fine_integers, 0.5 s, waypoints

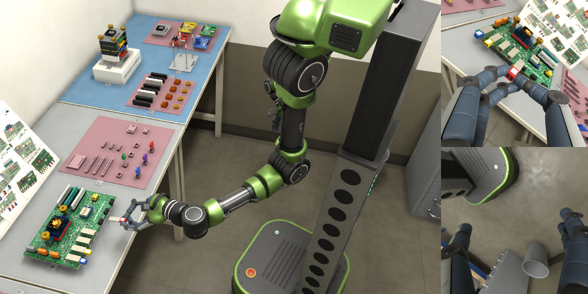R 293 -378 680, -26 18 -95, 83 -46 -31, 126, tips 0 -75 146, 12 74 147, -12 74 147. L 413 550 962, 75 49 -46, 66 -64 40, 0, tips 0 6 142, 12 -14 147, -12 4 141. Base. Camera -213 1034 2000, 37 -61 -70, -84 -54 2
29276,-37809,68010,-24562,-14320,1876,12610,0,-7486,14559,1152,7367,14672,-1151,7367,14672,41327,54979,96194,-22814,-13114,-16069,0,0,589,14205,1152,-1444,14709,-1151,402,14067,0,0,0

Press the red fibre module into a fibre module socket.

29254,-37737,68041,-24576,-14326,1894,12610,0,-7483,14560,1151,7360,14675,-1151,7360,14675,41716,61641,89845,-20783,-12799,-18979,0,0,-2112,12505,1151,2300,12460,-1151,1966,13028,1,16,4
